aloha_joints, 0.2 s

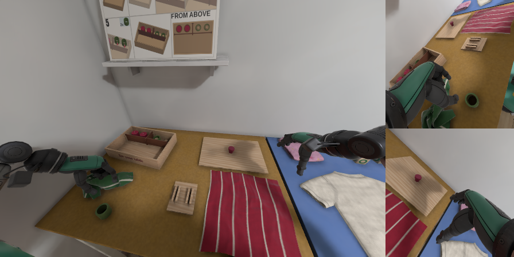R joints 35 45 -16 116 45 -78 18, 548 -224 129, 10 5 -99, 96 25 11, 96, tips 15 -12 123, 21 106 124, 4 106 125, -13 107 122, -28 104 102. L joints -21 41 49 124 88 -92 -30, 323 387 96, -11 -16 -98, -82 57 0, 29, tips 15 -16 124, 15 -77 126, 7 -44 74, -10 -41 66, -21 -40 59. Torso joints 207. Base. Head 14 26. Camera 164 22 492, 78 22 -58, 24 -97 -4
[-0.367, 0.718, 0.855, 2.162, 1.542, -1.598, -0.530, 0.30, 0.015, -0.016, 0.124, 0.015, -0.077, 0.126, 0.007, -0.044, 0.074, -0.010, -0.041, 0.066, -0.021, -0.040, 0.059, 0.615, 0.783, -0.287, 2.032, 0.779, -1.357, 0.315, 1.00, 0.015, -0.012, 0.123, 0.021, 0.106, 0.124, 0.004, 0.106, 0.125, -0.013, 0.107, 0.122, -0.028, 0.104, 0.102, 0.207, 0.000, 0.000, 0.000, 0.245, 0.458]

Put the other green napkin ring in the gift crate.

[-0.419, 0.695, 0.868, 2.120, 1.626, -1.703, -0.774, 0.30, 0.015, -0.017, 0.124, 0.015, -0.077, 0.126, 0.007, -0.044, 0.074, -0.010, -0.041, 0.066, -0.021, -0.040, 0.059, 0.616, 0.782, -0.288, 2.031, 0.778, -1.357, 0.315, 1.00, 0.015, -0.012, 0.123, 0.021, 0.106, 0.124, 0.004, 0.106, 0.125, -0.013, 0.107, 0.122, -0.028, 0.104, 0.102, 0.207, 0.000, 0.000, 0.000, 0.245, 0.458]
